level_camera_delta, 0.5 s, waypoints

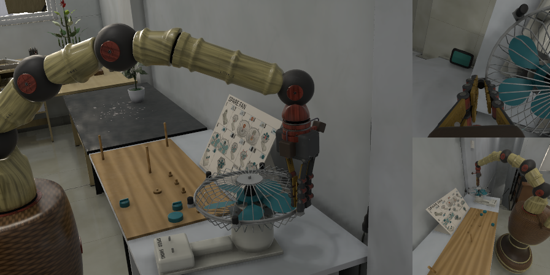R 177 552 1056, 1 100 0, -68 0 74, 13. Base. Camera 1476, -3 33 94, 100 8 0

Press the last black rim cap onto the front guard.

R496520502500500501487 B500500500
